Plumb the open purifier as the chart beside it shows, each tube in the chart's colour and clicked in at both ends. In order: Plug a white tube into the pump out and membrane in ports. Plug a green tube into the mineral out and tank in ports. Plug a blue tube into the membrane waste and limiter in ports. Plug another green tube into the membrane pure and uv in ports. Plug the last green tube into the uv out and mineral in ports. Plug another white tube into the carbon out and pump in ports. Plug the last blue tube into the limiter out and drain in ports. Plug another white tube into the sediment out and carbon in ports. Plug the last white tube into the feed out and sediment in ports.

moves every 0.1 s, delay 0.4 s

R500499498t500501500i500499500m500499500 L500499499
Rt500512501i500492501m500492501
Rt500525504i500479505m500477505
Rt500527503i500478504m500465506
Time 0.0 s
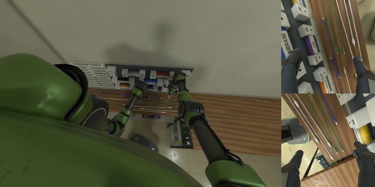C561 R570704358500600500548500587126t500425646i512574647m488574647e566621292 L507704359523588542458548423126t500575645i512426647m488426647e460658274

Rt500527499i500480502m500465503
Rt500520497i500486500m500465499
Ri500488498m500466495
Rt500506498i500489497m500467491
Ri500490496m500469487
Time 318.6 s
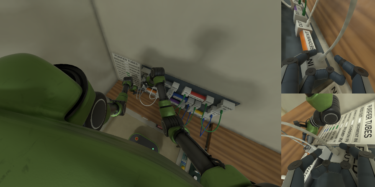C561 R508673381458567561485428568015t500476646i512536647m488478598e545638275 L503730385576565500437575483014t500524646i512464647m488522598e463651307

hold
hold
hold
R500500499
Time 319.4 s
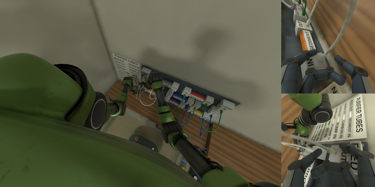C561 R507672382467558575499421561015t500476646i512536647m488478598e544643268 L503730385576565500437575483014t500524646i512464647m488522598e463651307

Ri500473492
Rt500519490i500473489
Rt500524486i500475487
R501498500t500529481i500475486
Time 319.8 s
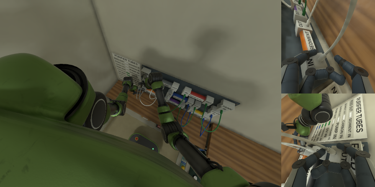C561 R507672382467558575499421561000t500496642i512518646m488478598e544643268 L503730385576565501437575483014t500524646i512464647m488522598e463651307

Rt500529479
Rt500529477
Rt500528475
Rt500528475
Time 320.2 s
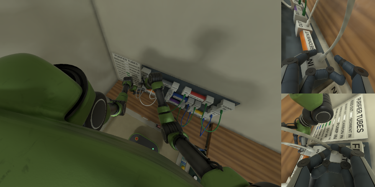C561 R507672382467558575499421561000t500500641i512515644m488479598e544643268 L503730386576565501437575483014t500524646i512464647m488522598e463651308

hold
hold
R503497505
R504498506
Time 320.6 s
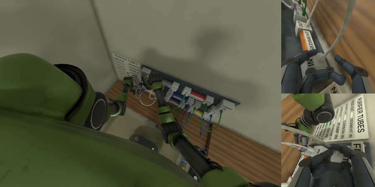C561 R507673381467558574499421561000t500504638i512517645m488479598e544643268 L503730386576565501437575483014t500524646i512464647m488522598e463651308

R506499508
R507499511
R509499514
R511499517
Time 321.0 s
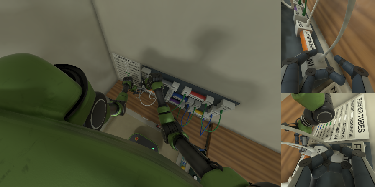C561 R507673382467558574499421561000t500505638i512517645m488479598e544643268 L503730386576564501437575483014t500524646i512464647m488522598e463651308

R512498520t500499501
R513498521
R513498520t500500501
Rt500506499
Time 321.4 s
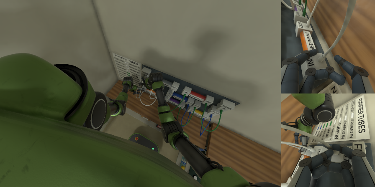C560 R508674384466558574498421561000t500504638i512517644m488479598e545642271 L504730387577564501437575483014t500524646i512464647m488522598e464651310

Rt500513497
R511502516t500520494
hold
hold
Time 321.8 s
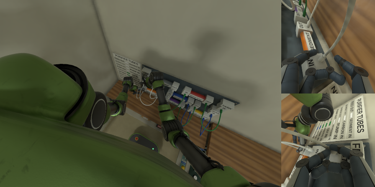C560 R509673386465558574498421561000t500497641i512511644m488478598e546641273 L504730387577564501437576483014t500524646i512464647m488522598e464651311

R504502505
R499502493
R498503491
hold
